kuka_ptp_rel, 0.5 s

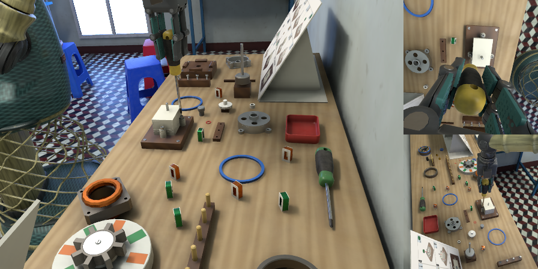R joints 142 -8 -61 100 39 -71 -125, 596 -603 216, 1 1 -100, -83 55 0, 30. Torso joints 412. Camera 562 -1341 423, 10 86 -51, 98 -16 -8

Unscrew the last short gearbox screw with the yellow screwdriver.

PTP_REL {A1 -9.99, A2 -4.66, A3 -11.76, A4 0.82, A5 11.56, A6 -7.64, A7 53.02}
GRIP(21.3)
SET_torso({t1 1.6})
